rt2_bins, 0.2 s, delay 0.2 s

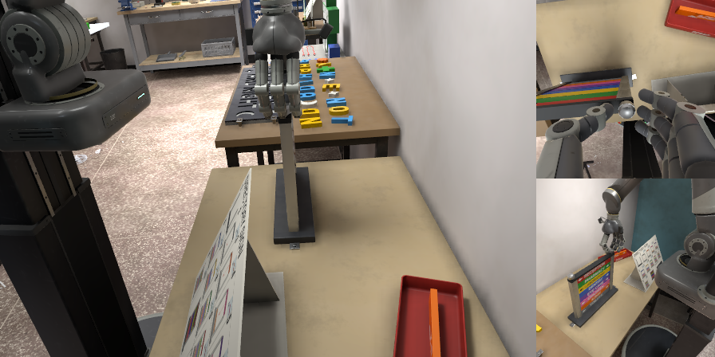R 475 106 343, 0 0 -100, -3 -100 0, 38, tips 0 -32 175, 30 29 178, 0 30 178, -30 29 178. Base. Camera 607 -716 623, -19 86 -48, 98 17 -9

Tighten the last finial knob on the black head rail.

0 127 128 128 128 128 206 191 128 128 128 128 128 128 128 128 128 128 128 128 128 128 128
